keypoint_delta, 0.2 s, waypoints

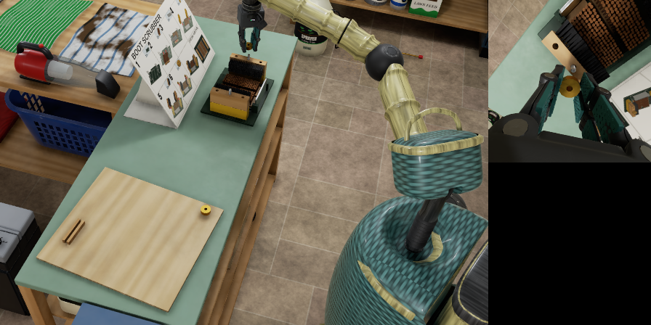R 84 1265 1678, 0 100 1, -97 0 -24, 26. Camera 1417, 4 75 66, 100 -5 0

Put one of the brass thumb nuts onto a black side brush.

R501501491478500492527501504
